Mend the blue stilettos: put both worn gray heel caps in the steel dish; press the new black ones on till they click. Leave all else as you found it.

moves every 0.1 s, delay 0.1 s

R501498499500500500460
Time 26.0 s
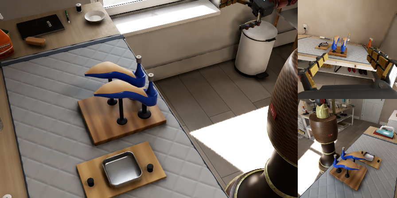C545 R583682551409510459458478588132e649575552

R498498497500500499460
R494498494500501497460
R484498489501502494500
R473498483502504490500
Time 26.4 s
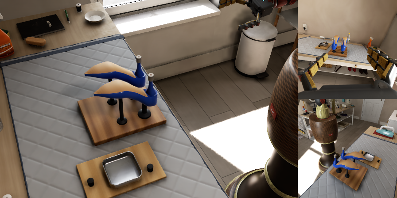C545 R581682550409512460458480588131e648573551

R463497477502505486460
R456497473502506483460
R452496471503507481460
R451496470503507480460
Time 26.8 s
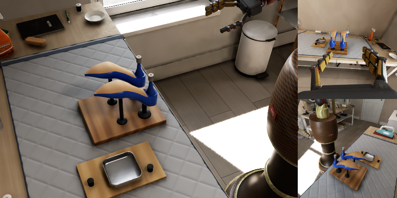C545 R563681540412534468461486591097e633558535

R452496470502507480460
R452496470502507481460
R451496470503507481460
R451496470503507481466
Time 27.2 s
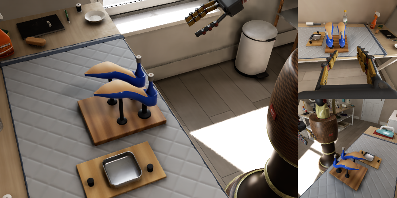C545 R546681529420555476467493594064e623547519

R451495470502507481500
R452496469502507481500
R454496470502506482500
R458496472502506483500
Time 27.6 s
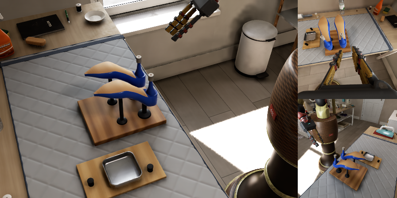C545 R524680516438577485475498597035e610537496

R462497475502505485500
R466497479502504489500
R472499482501503493500
R480499487500502497500
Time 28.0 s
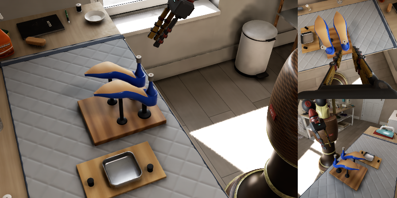C545 R509680508451587491481499598035e601536488

R489500491
hold
R500498498
R501498499
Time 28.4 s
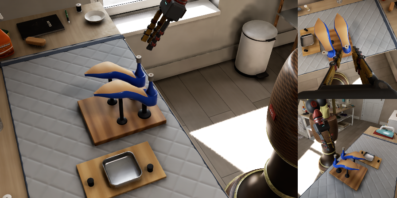C545 R506680506452587491482500598035e599537487

R501499499500500500500
hold
hold
R501498499
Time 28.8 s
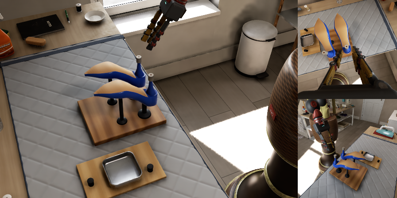C545 R506680506452587491482500598035e598537487

hold
R500499499
R497503498
R492509496
R485517494
R483521494
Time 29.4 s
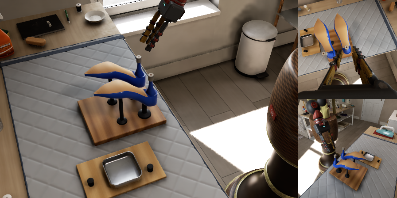C545 R503683505452587491481500598035e594540488

R486521495
R491517496
R497512498
R501509499
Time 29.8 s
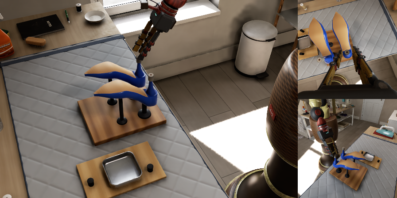C545 R498691504452587491481500598035e589545489

hold
hold
hold
hold
